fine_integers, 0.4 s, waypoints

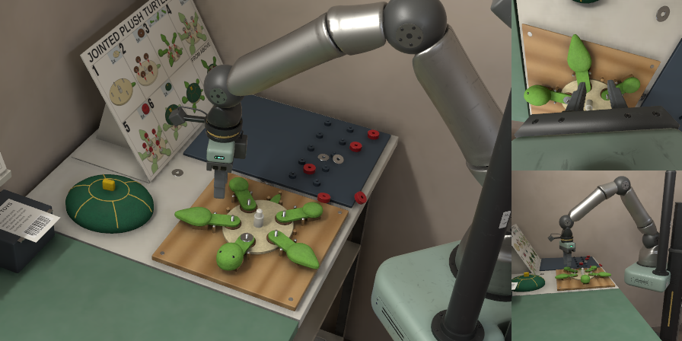R 375 416 77, 0 0 -100, 89 -45 0, 37. Base. Camera -821 904 1104, 72 -34 -61, -38 -92 6
37458,41589,7688,-26739,-16480,72,3729,0,0,0

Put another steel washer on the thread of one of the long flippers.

52995,44515,4742,-26734,-16476,0,3729,-3,16,-3
